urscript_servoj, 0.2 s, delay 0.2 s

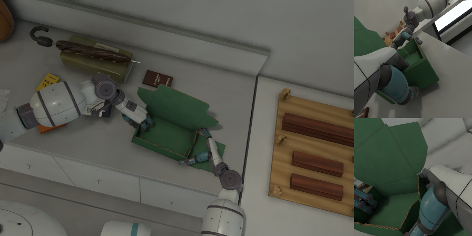R joints -5 25 16 95 97 -50 -2, 535 -358 41, 24 90 -37, 97 -25 1, 119, tips 22 -28 143, 30 148 142, 7 143 148. L joints 60 20 -70 83 89 -61 -56, 584 -146 62, -4 -13 -99, 24 96 -13, 4, tips 23 -46 151, 29 -70 153, 6 -72 152. Torso joints 560. Base. Camera 31 -229 1342, 43 -5 -90, 7 -99 9
servoj([-0.0900, 0.4418, 0.2831, 1.6649, 1.6925, -0.8678, -0.0312]) # right
rq_move(0) # right
set_thumb([0.022, -0.028, 0.143]) # right
set_index([0.030, 0.148, 0.142]) # right
set_middle([0.007, 0.143, 0.148]) # right
servoj([1.0389, 0.3471, -1.2227, 1.4556, 1.5583, -1.0675, -0.9821]) # left
rq_move(246) # left
set_thumb([0.023, -0.046, 0.151]) # left
set_index([0.029, -0.070, 0.153]) # left
set_middle([0.006, -0.072, 0.152]) # left
set_torso([0.560])
set_base([0.000, 0.000, 0.0000])

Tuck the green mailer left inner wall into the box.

servoj([-0.0885, 0.4458, 0.2747, 1.6650, 1.6855, -0.8709, -0.0255]) # right
set_thumb([0.020, -0.026, 0.144]) # right
set_index([0.032, 0.143, 0.145]) # right
set_middle([0.005, 0.136, 0.149]) # right
servoj([1.0489, 0.3377, -1.2429, 1.4544, 1.5260, -1.0705, -0.9540]) # left
rq_move(255) # left
set_thumb([0.024, -0.073, 0.140]) # left
set_index([0.029, -0.054, 0.146]) # left
set_middle([0.006, -0.066, 0.150]) # left
set_base([0.000, 0.000, -0.0002])
